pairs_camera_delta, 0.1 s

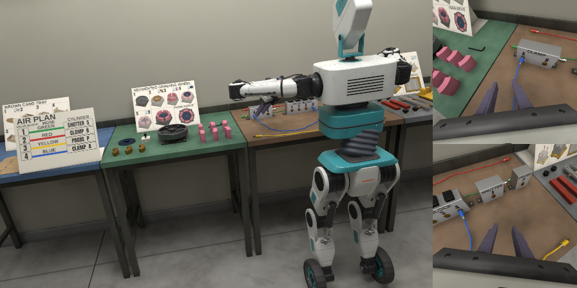R 757 -261 2034, 34 55 76, 87 13 -48, 39. L 264 -188 1991, -34 56 76, 76 -31 57, 40. Base. Camera 733, -10 -91 -39

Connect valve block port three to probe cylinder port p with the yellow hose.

R: position x=+27 y=+7 z=-23 rotation rx=+0.0 ry=+8.6 rz=+4.2 | L: position x=+4 y=+11 z=-27 rotation rx=-0.4 ry=-8.2 rz=-2.4 | base forward=+0 left=+0 turn_left=+0.0
